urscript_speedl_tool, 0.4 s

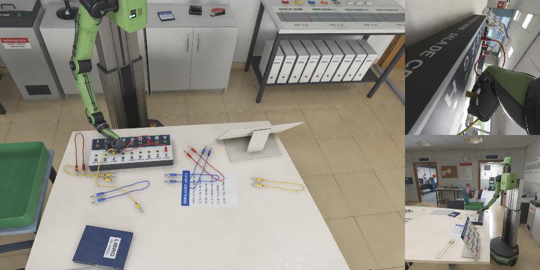R -365 1283 885, 4 45 -89, 100 -6 1, 1, tips 15 34 106, 19 56 108, 7 45 63, -10 43 56. Base. Camera 1358, 6 77 63, 100 -8 0

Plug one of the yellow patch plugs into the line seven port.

speedl(in_tool([-0.005, 0.000, -0.001, 0.00, 0.00, 0.00]), a=5)
rq_move(235)
set_thumb([-0.005, -0.040, 0.017])
set_index([-0.006, 0.038, 0.014])
set_middle([0.000, 0.000, 0.000])
set_ring([0.000, 0.000, 0.000])
set_base([0.000, 0.000, 0.000])
